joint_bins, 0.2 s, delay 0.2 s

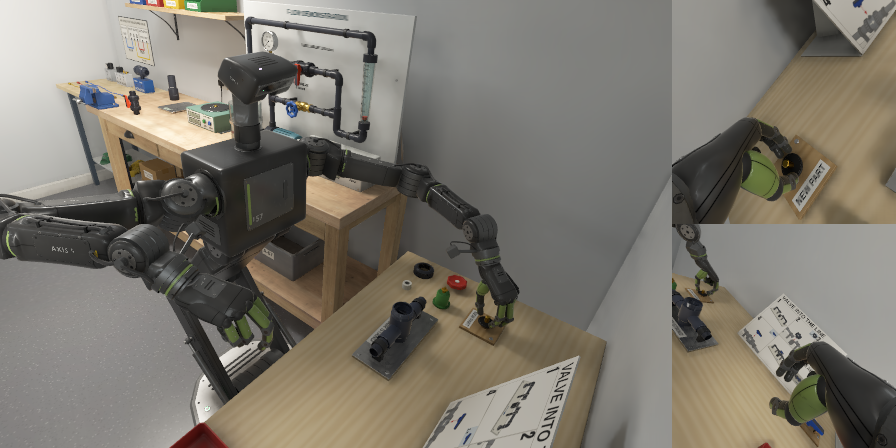R joints 49 106 -38 130 98 -36 9, 406 -323 220, 31 14 -94, 86 38 34, 30, tips 15 24 124, 24 69 125, 7 70 125, -10 40 66, -21 39 60. L joints 77 39 -77 71 72 -54 11, 646 218 40, 0 0 -100, -93 37 0, 28, tips 15 -25 125, 24 -68 125, 6 -69 125, -10 -40 66, -22 -39 60. Torso joints 393. Base. Camera 773 -592 713, -52 68 -51, 77 64 5

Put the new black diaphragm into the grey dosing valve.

128 128 128 128 128 128 128 80 128 128 128 128 128 128 128 128 128 128 128 128 128 128 128 128 128 128 128 128 128 128 45 128 126 128 128 130 128 128 130 128 128 128 128 128 128 128 128 128 128 128
